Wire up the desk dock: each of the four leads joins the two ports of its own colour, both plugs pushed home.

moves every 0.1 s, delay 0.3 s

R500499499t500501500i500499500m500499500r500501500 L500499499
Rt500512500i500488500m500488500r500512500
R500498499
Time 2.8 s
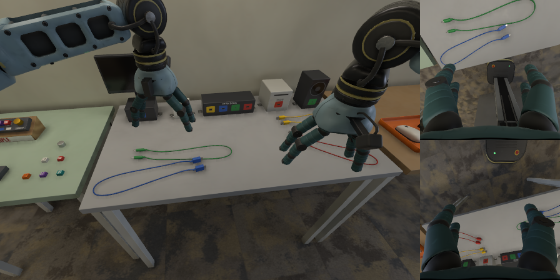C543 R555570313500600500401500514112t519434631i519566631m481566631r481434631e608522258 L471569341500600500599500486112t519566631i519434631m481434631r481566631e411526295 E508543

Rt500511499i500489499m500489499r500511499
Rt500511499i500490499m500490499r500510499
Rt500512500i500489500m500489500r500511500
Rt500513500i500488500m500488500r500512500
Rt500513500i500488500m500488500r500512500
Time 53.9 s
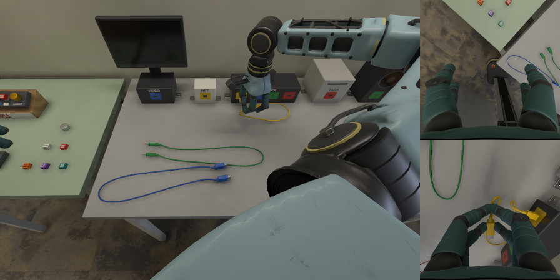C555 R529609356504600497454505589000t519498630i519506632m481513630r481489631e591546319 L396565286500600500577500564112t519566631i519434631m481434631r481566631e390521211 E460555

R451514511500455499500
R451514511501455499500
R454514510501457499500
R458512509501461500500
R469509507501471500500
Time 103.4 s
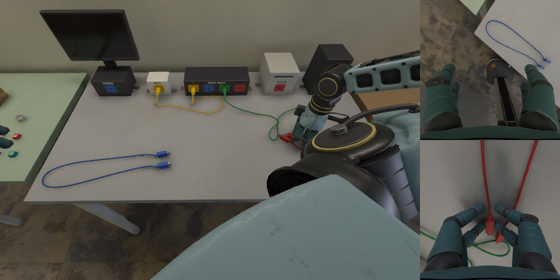C555 R575627340500600499460499408015t519485631i519515631m481516631r481484631e601521290 L396565286500600500577500564112t519566631i519434631m481434631r481566631e390522211 E460555

hold
Rr500501500
R500500499t500505500i500496500
R500501499r500501500
R500502499t500505500i500496500r500500499
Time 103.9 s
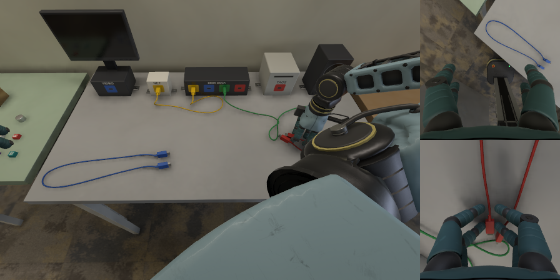C555 R574626340500600500460500408015t519485631i519515631m481516631r481484631e601520289 L396565286500600500577500564112t519566631i519434631m481434631r481566631e390522211 E460555

R500502499t500505500i500496500r500500499
Rt500505500i500496500r500501500
Rt500505500i500496500r500499500
Rt500505500i500496500
Rt500505500i500496500
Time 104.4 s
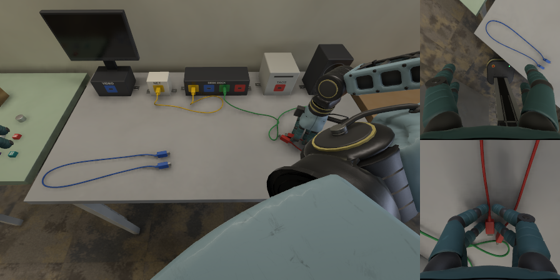C555 R574627340500600500460500408001t519492631i519510631m481515631r481483631e601521290 L396565286500600500577500564112t519566631i519434631m481434631r481566631e390522211 E460555

Rt500506500i500495500
Ri500494499
Ri500493499
R500498498t500504498
R500493498t500519489i500474485m500476489r500523490
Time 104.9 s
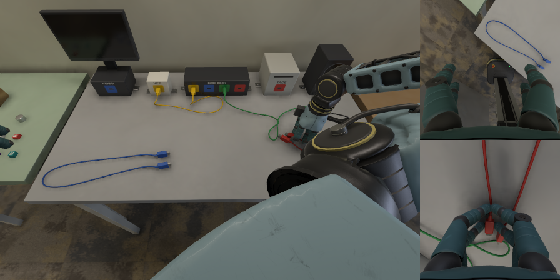C555 R575627341500600501460501408000t519495633i519509632m481515631r481482631e601521290 L396565286500600500577500564112t519566631i519434631m481434631r481566631e390522211 E460555

R500484498t500532476i500457463m500458470r500542472
R500476498t500539465i500450443m500451452r500549455
R500473498t500538466i500451444m500452453
R500474498t500537467m500453453
R500481499t500536468
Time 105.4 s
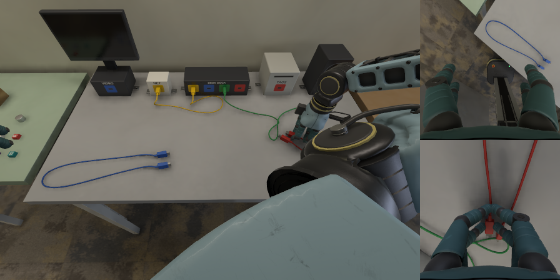C555 R574623340500600500460500408000t519498631i519507632m481512630r481486630e601519287 L396565286500600500577500564112t519566631i519434631m481434631r481566631e389522211 E460555

hold
hold
hold
hold
R497487514500513500500
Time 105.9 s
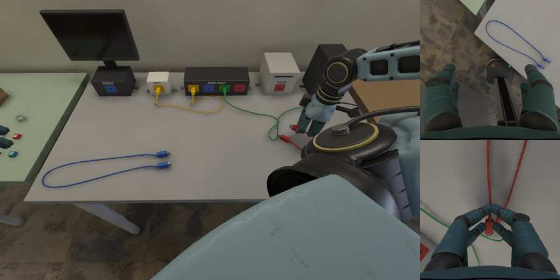C555 R574616340500600500460500408000t519499631i519507632m481511630r481486630e601517283 L396565286500600500577500564112t519566631i519434631m481434631r481566631e390522211 E460555

R493477530500527499500
R490475543500538498500
R488481548500542498500
R487491548501543498500
R487499547501543498500
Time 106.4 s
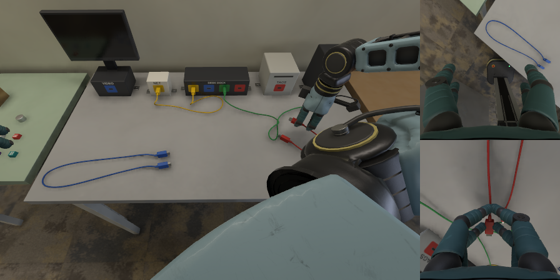C555 R573612346501600500446500416000t519499631i519507632m481511630r481486630e601517285 L396565286500600500577500564112t519566631i519434631m481434631r481566631e389522211 E460555

R488508545501541498500
R489515542501539499500
R491521538501535499500
R492523533500530499500
R495520524500521499500
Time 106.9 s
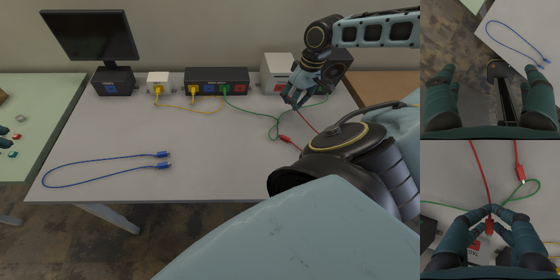C555 R569610365503600498408503460000t519499631i519507632m481511630r481486630e598523301 L396565286500600500577500564112t519566631i519434631m481434631r481566631e390522211 E460555

R496514515501514499500
R498507507
hold
R500500500
hold
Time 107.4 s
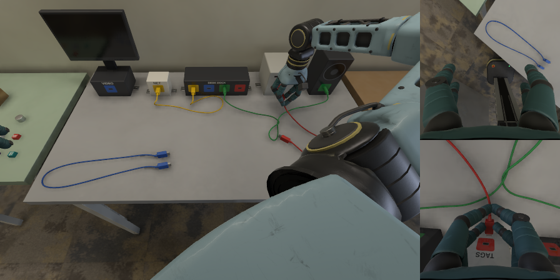C555 R566618376504600497400503493000t519499631i519507632m481511630r481486630e595535312 L396565286500600500577500564112t519566631i519434631m481434631r481566631e389522210 E460555

R500500499500500500500
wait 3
R501499502
R503499507
R504499510501500500500
R504500510
